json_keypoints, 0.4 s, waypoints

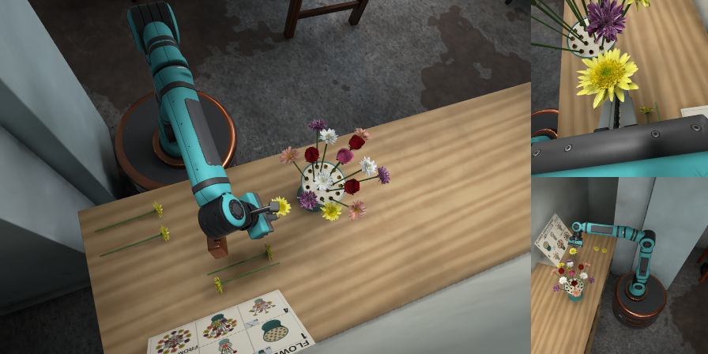R 681 53 1053, 12 66 -74, 99 -13 4, 4. Base. Camera 832 -184 1968, -26 28 -92, 51 85 11
{"arm": {"points": [667.0, -26.3, 1142.4, 669.2, 54.1, 1052.6, 692.9, 51.1, 1053.6]}, "base": [0.0, 0.0, 0.000]}

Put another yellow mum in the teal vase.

{"arm": {"points": [615.6, 5.1, 1139.3, 615.6, 122.5, 1111.5, 641.4, 119.9, 1112.6]}, "base": [-0.1, -0.1, 0.000]}
